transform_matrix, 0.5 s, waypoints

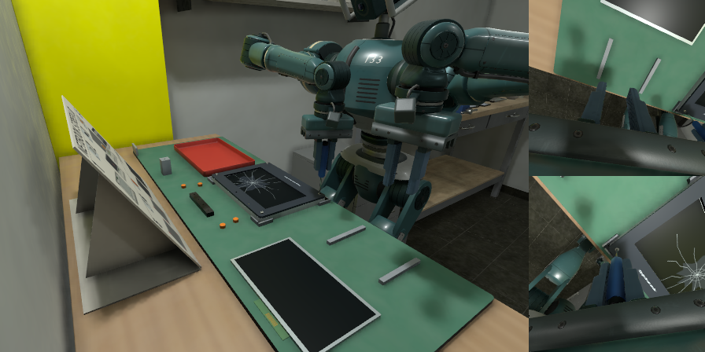R 338 133 112, 0 0 -100, 92 -40 0, 17. L 398 379 181, 0 0 -100, 15 -99 0, 30. Base. Camera 834 639 392, -49 -77 -41, -84 53 2
right matrix: 0.401 0.916 0.003 0.338 0.916 -0.401 0.000 0.133 0.001 0.003 -1.000 0.112; gripper: 0.017
left matrix: 0.989 0.146 -0.003 0.398 0.146 -0.989 0.000 0.379 -0.003 -0.001 -1.000 0.181; gripper: 0.030
base: 0.000 0.000 0.000

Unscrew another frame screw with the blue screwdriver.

right matrix: 0.988 0.151 0.007 0.338 0.151 -0.988 0.002 0.133 0.007 -0.001 -1.000 0.113; gripper: 0.000
left matrix: 0.989 0.146 -0.003 0.398 0.146 -0.989 0.000 0.378 -0.003 -0.001 -1.000 0.181
